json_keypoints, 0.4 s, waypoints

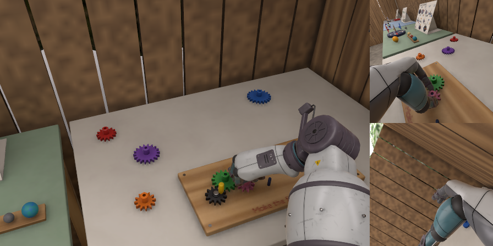R 623 -74 348, 30 95 10, 95 -30 6, 119, tips 21 -14 152, 30 130 154, 6 130 155. L 529 273 53, 39 -4 -92, -5 -100 2, 8, tips 21 -38 153, 23 -78 155, 9 -55 79. Camera 8 508 667, 78 -12 -62, -17 -98 -2
{"right": {"points": [587.0, -188.2, 335.9, 556.8, -53.1, 343.3, 688.9, -95.4, 351.9], "thumb": [21.4, -13.5, 151.9], "index": [29.9, 129.6, 153.6], "middle": [5.8, 130.3, 154.5]}, "left": {"points": [482.9, 277.4, 163.4, 528.4, 259.0, 53.0, 529.9, 287.2, 52.6], "thumb": [21.1, -38.2, 153.5], "index": [23.4, -78.4, 154.7], "middle": [8.8, -55.3, 78.7]}}

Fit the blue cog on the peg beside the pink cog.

{"right": {"points": [586.9, -188.4, 336.0, 556.6, -53.3, 343.5, 688.7, -95.6, 352.0], "thumb": [21.3, -13.4, 152.0], "index": [30.0, 129.5, 153.6], "middle": [5.7, 130.2, 154.5]}, "left": {"points": [515.0, 266.7, 191.1, 558.5, 241.3, 80.7, 562.6, 276.2, 79.9], "thumb": [22.0, -31.4, 153.5], "index": [22.8, -84.7, 154.8], "middle": [8.9, -54.8, 87.5]}}
